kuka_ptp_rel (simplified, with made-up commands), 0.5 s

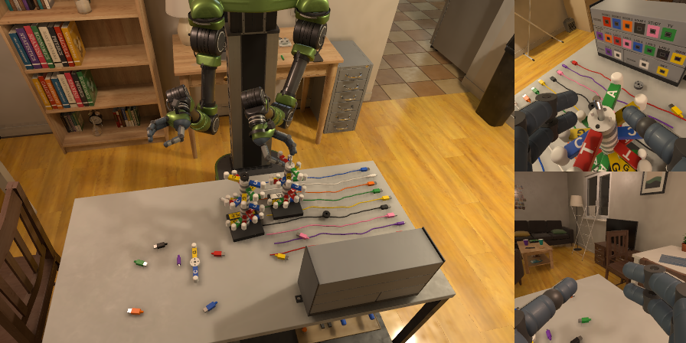R joints 28 9 141 35 -70 68, 569 -437 1097, 81 -58 -2, -57 -81 13, 44, tips 0 -31 145, 12 30 146, -12 30 147. L joints -39 36 103 -32 -88 124, 650 -16 1028, 60 62 -50, 61 -76 -22, 44, tips 0 31 146, 12 -30 147, -12 -30 147. Torso joints 460. Base. Camera 1475 -298 1837, -68 15 -72, 19 98 2

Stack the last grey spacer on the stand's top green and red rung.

R: PTP_REL {A1 -0.14, A2 0.04, A3 -0.07, A4 -0.15, A5 0.03, A6 0.02}
R: GRIP(44.0)
L: PTP_REL {A1 10.86, A2 1.21, A3 5.27, A4 21.60, A5 0.01, A6 -16.50}
L: GRIP(43.7)
